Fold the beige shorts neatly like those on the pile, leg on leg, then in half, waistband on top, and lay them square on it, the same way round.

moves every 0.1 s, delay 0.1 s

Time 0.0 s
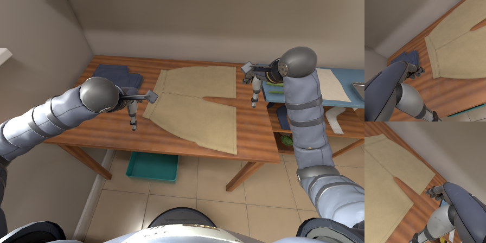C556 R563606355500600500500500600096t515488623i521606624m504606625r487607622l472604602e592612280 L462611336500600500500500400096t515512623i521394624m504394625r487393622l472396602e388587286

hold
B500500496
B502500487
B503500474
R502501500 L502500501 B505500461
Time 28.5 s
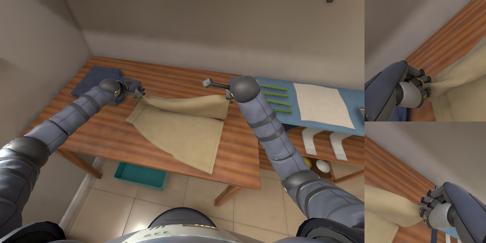C556 R549621361505599515528484595000t520550620i525561626m505554624r488552622l473554609e584618277 L448650392505599516470517406000t518452621i528441626m503442625r488448622l472447609e401597291

R500499500
hold
hold
hold
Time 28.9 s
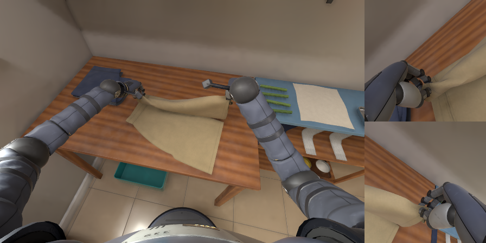C556 R549621361505599515528484595000t520550620i525561626m505554624r488552622l473554609e584618276 L448650392505599516470517406000t518452621i528441626m503442625r488448622l472447609e401597291

hold
hold
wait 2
R498502495501500500500 L499499498501500500500
R496504489502500500500 L498500496502500499500
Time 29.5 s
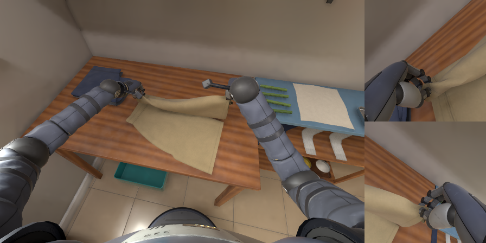C556 R548621361505599516529484594000t520550620i525561626m505554624r488552622l473554609e584618276 L448650392505599516470517406000t518452621i528441626m503442625r488448622l472447609e401597291

R495506485502500499500 L498500495502500499500
R494507484502500499500 L498500495502501499500
R494508484503500499500 L497500495503501499500
R494509483503500499500 L497501495503500499500
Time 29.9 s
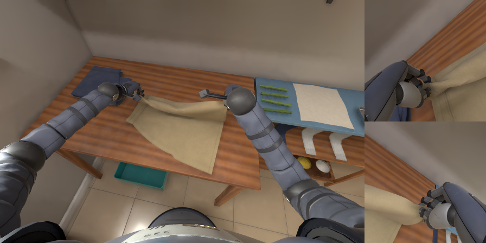C556 R546624355506598519528480594000t520550620i525561626m505554624r488552622l473554609e584621271 L447650390506598520470520407000t518452621i528441626m503442625r488448622l472447609e399598288

R493510482503500499500 L497501494503500499500
R493511481503501499500 L496501494503501499500
R493512480503501499500 L496503494503501499500
R492513480504500499500 L496503494504501499500
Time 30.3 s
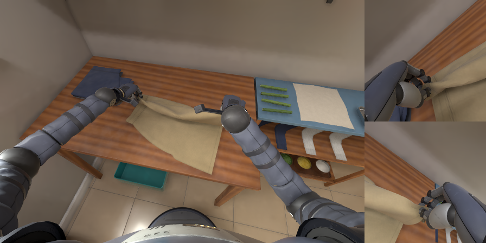C556 R543629347508597524529475592000t520550620i525561626m505554624r488552622l473554609e585624263 L445651388508597524470525408000t518452621i528441626m503442625r488448622l472447609e396599285

R493514480504500499500 L497504493504500499500
R493515480504500499500 L497503494504500498500
R493516480504500499500e504502479 L496504494504501498500
R493516481503500499500m500494497e504501480 L496504494504501499500
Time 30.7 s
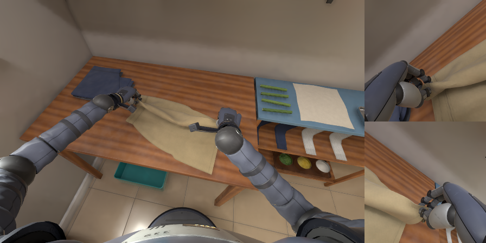C556 R540635338509595530528469591000t520550620i525561626m505554624r488552622l473554609e585627253 L444653385510595530470532410000t518452621i528441626m503442625r488448622l472447609e394601280

R492517482504500499500e502502480 L497505494503501499500
R493518482504501499500e501502479 L497505495503500499500
R494518482504501499500m500494497e501502480 L496505495504500499500
R493518483504500499500 L497506495504501498500
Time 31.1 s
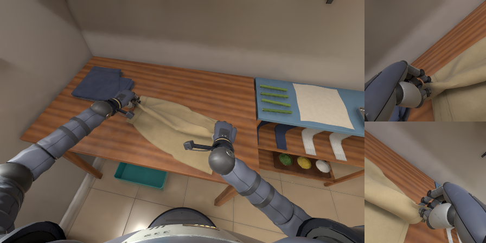C556 R536643330511593535528463588000t520550620i525561626m505553624r488552622l473554609e586628244 L443655383512593535470537412000t518452621i528441626m503442625r488448622l472447609e393603276

R494518483503500498500 L496507495504501498500m501511495
R494518485503500498500 L496507496504500499500
R495518486503500499500 L497506496504500499500
R495517487504500499500 L498506496503500499500
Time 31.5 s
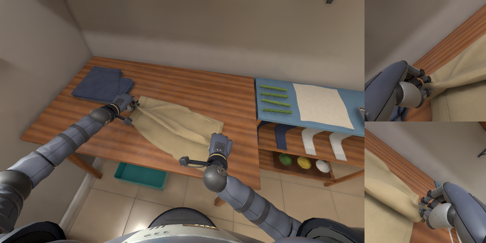C556 R533652323513590541527457586000t520550620i525561626m504553623r488552622l473554609e586628235 L441658381515590541470544415000t517452621i528441626m503442625r488448622l472447609e393606271

R496517488503500499500 L498507497503500499500
R495516489503500500500 L498507497503501499500
R496515490503501500500 L498506497503501499500
R497514491502500499500e499499495 L498505498
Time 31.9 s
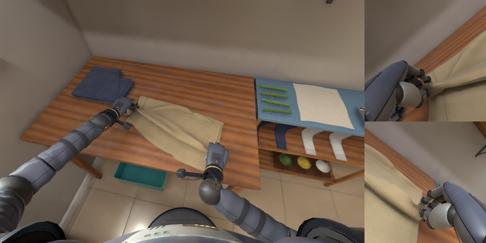C556 R531659318514588545528452584000t520550620i525562626m504553623r488552622l473554609e585628230 L440661380516588545470548417000t517452621i528441626m503442625r488448622l472447609e393608269

R497513492502500499500e500499497 L498505498502500499500
R498510494 L499504498502500499500
R498506496501500500500 L500503499
hold
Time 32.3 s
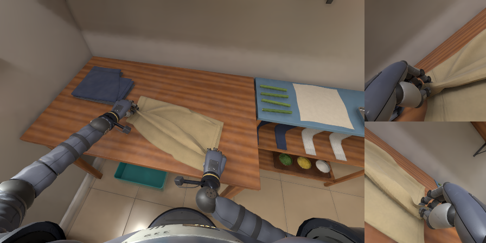C556 R530663316515587547527450583000t520550620i525562626m504553623r488552622l473554609e585628229 L440663379517587547470550419000t517452621i528441626m503442625r488448622l472447609e394609267

hold
hold
R504500499
R506500498i495476490 Lt503474485
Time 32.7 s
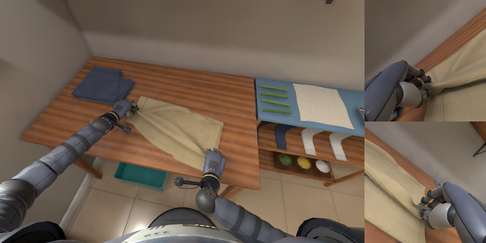C556 R530664316515587548527450582000t520550620i525562626m504553623r488552622l473554609e585628228 L440663379517587547470550419000t517452621i528441626m503442625r488448622l472447609e394610267

R504500498t498515492i495481493m500497498r500501500l500502500 Lt501482491i492517493m501508496r500499500l500498500
Rt496499501i494490497m500502501r500504500l500505500 Lt499499499i493509496m501504498r500496500l500495500
Rt495486505i492497499m500505502r500506500l500506500 Lt498511503i495503499m501500500r500493500l500494500
Rt496483505i496497499m500506502r500506500l500505500 Lt500514504i497502499l500495500
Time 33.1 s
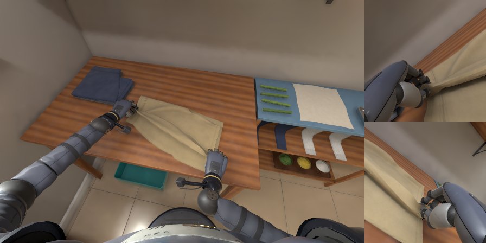C556 R532664315515587548527450582000t518551620i524562627m504554624r488554622l473557609e586627228 L440663379517587547470550419000t515453621i523440626m503441626r488446622l472443609e394610268

Rt496482504i497495498m500505501l500503500 Lt500513503
Rt497486502i498501499m500505500r500504500l500504500 Lt500511501i498498499m500497499r500496500l500495500
Rt499494500i500504500m500504500r500504500l500505500 Lt500506500i499496500m500496500r500496500l501495500
Rt500499500 Lt500501500i500496500
